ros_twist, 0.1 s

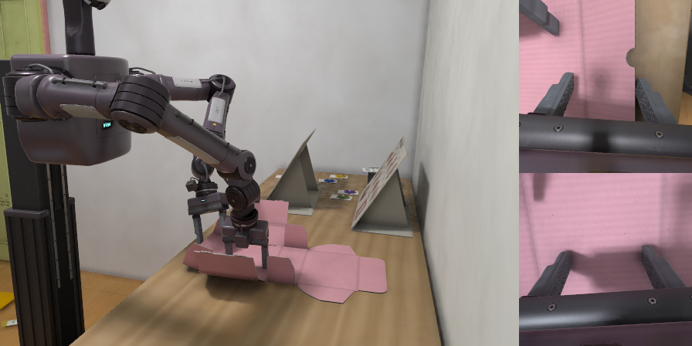R 508 -27 17, 1 26 -96, 100 -1 0, 81. L 386 57 40, 24 -35 -90, -94 16 -31, 72. Base. Camera 737 -1063 503, -19 96 -23, 98 19 2

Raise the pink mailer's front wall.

right_twist: {linear: {x: 0.000, y: 0.000, z: 0.000}, angular: {x: 0.00, y: 0.00, z: 0.00}}
right_gripper: {position: 0.082}
left_twist: {linear: {x: 0.000, y: 0.000, z: 0.000}, angular: {x: 0.00, y: 0.00, z: 0.00}}
left_gripper: {position: 0.070}
cmd_vel: {linear: {x: 0.000, y: 0.000}, angular: {z: 0.00}}
